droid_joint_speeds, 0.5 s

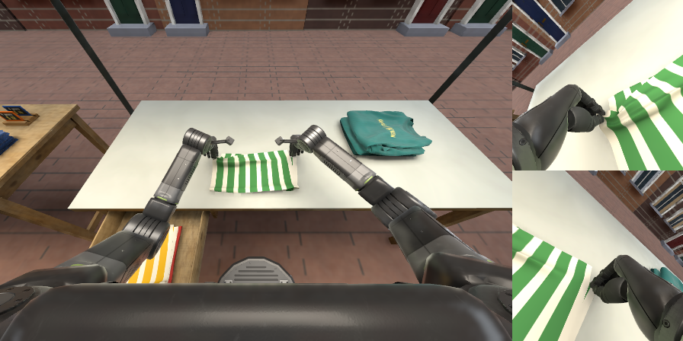R joints 45 27 -52 82 25 -66 43, 581 -166 858, 0 0 -100, 100 0 0, 0, tips 13 47 123, 22 51 126, 4 49 125, -12 50 121, -27 52 109. L joints 31 14 -23 85 7 -75 28, 571 186 859, 0 0 -100, -99 -11 0, 0, tips 15 -44 124, 22 -54 127, 4 -45 123, -12 -47 122, -28 -49 109. Torso joints 364. Base. Head 0 54. Camera 68 0 1447, 58 0 -81, 0 -100 0

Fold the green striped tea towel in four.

[0.00, 0.03, 0.01, 0.08, 0.01, -0.06, 0.01, 1.00, -0.001, 0.004, -0.003, 0.003, -0.001, 0.000, -0.004, 0.003, 0.001, 0.000, 0.000, 0.000, 0.000, 0.000, 0.000, 0.00, 0.04, -0.02, 0.09, 0.03, -0.07, 0.03, 1.00, 0.000, 0.000, 0.000, 0.000, 0.000, 0.000, 0.000, 0.000, 0.000, 0.000, 0.000, 0.000, 0.000, 0.000, 0.000, -0.001, 0.000, 0.000, 0.000, 0.00, 0.00]
